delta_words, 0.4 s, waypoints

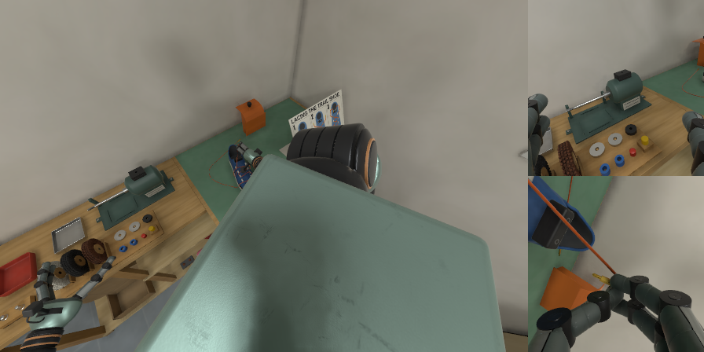R -109 641 581, -55 24 80, -55 -82 -13, 0, tips 0 -1 143, 12 3 145, -12 0 145. L -538 574 59, -20 19 96, 97 20 16, 126, tips 0 75 145, 12 -74 147, -12 -74 147. Base. Head -62 57. Camera 1649, 0 84 54, 100 0 0

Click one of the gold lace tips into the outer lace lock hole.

R left 6 up 2 away 6 tipaway 12 ccw 1 tipleft 5t500523484i500479488m500481489 L down 1 tipaway 0 B500500500 E501500
